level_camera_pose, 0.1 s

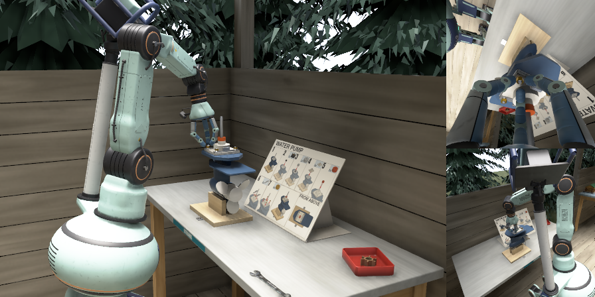R -59 310 1680, 20 98 -7, 88 -14 45, 19, tips 0 -18 147, 15 9 147, -15 9 147. Base. Camera 1313, 0 20 98, 100 0 0
R485578670520598493588486545019t500500500i500500500m500500500 B500500500

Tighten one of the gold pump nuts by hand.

R485578670520598492558495581020t500499500i501500500
